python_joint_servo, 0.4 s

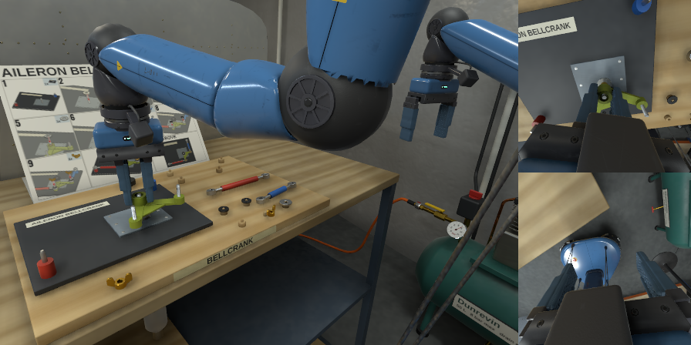R joints -3 -1 114 0 -113 4, 417 -195 132, 0 0 -100, 0 -100 0, 94. L joints 35 5 97 2 -100 -34, 407 434 76, 5 -1 -100, 2 -100 1, 23. Torso joints 815. Camera -108 415 308, 87 -33 -37, -35 -94 2
right.servo_j([-0.060, -0.018, 1.986, 0.000, -1.968, 0.061])
right.gripper.move(0.094)
left.servo_j([0.609, 0.079, 1.697, 0.037, -1.737, -0.586])
left.gripper.move(0.023)
torso.move(0.815)

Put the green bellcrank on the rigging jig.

left.servo_j([0.603, 0.087, 1.688, 0.028, -1.747, -0.558])
left.gripper.move(0.000)
